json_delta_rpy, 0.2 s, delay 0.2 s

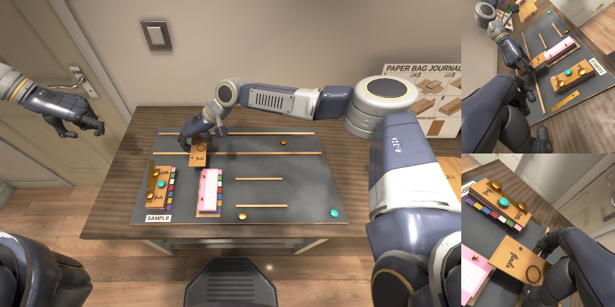R 489 110 981, 1 0 -100, -2 100 0, 49, tips 15 14 124, 24 78 125, 6 78 125, -10 42 57, -22 41 52. L 431 378 1102, 0 0 -100, -9 100 0, 26, tips 16 -19 106, 16 -75 108, 6 -44 74, -10 -40 66, -22 -39 59. Base. Head 0 54. Camera 107 1 1475, 58 0 -81, 0 -100 0

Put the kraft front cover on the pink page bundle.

{"right": {"position": {"x": -43.0, "y": -14.2, "z": -0.6}, "grip": 0.36}}
